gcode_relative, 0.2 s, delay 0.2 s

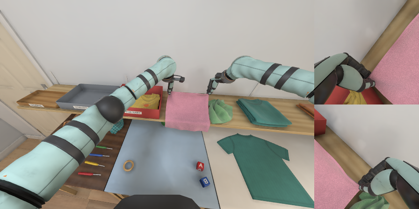R 578 -295 458, -8 18 -98, 100 0 -8, 0, tips 12 36 104, 18 41 105, 4 35 103. L 603 -77 441, -10 1 -100, -96 28 10, 0, tips 13 -33 104, 18 -41 105, 3 -38 105. Base. Head 0 40. Camera 84 -3 793, 76 0 -65, 0 -100 0

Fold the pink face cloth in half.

T1 G91 G1 X0.2 Y0.0 Z-0.5
